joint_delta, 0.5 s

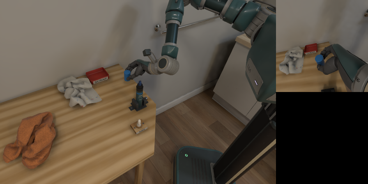R joints 102 28 -137 119 -148 87 19, 560 -128 917, 69 22 -69, 30 -95 -1, 25, tips 15 27 124, 24 67 125, 6 67 125, -10 43 56, -22 42 51. Torso joints 704. Base. Camera 435 525 1469, 8 -70 -71, -99 -15 4

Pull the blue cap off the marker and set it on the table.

R387518501373418434481485t501518495i499491498m500492497r500500500l501499501 B500500500
